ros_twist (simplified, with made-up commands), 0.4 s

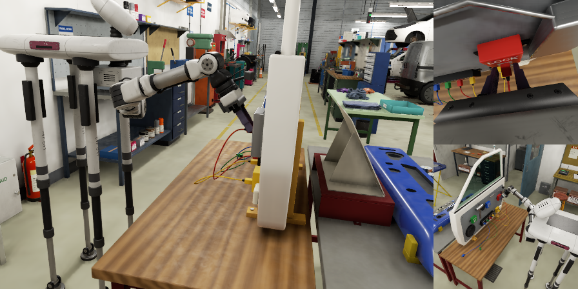R 821 -412 315, 58 -1 -81, -2 -100 0, 32. Base. Camera 911 -1401 546, -18 94 -28, 98 20 4

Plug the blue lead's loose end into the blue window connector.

twist: {linear: {x: -0.031, y: 0.012, z: 0.053}, angular: {x: 0.00, y: 0.00, z: 0.05}}
gripper: {position: 0.032}
cmd_vel: {linear: {x: 0.000, y: 0.000}, angular: {z: 0.000}}
